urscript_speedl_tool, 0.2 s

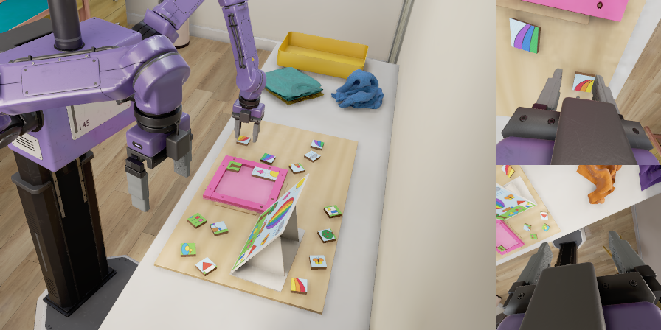R -104 527 605, 0 100 0, -53 0 -85, 94. L 60 924 1332, 0 100 -1, -96 0 29, 51. Base. Camera 1781, 4 62 78, 100 -7 0

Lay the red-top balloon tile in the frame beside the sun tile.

speedl(in_tool([0.000, 0.000, 0.000, 0.00, 0.00, 0.00]), a=5) # right
rq_move(0) # right
speedl(in_tool([-0.046, 0.029, 0.049, 0.00, 0.00, 0.00]), a=5) # left
rq_move(116) # left
set_base([0.000, 0.000, 0.00])
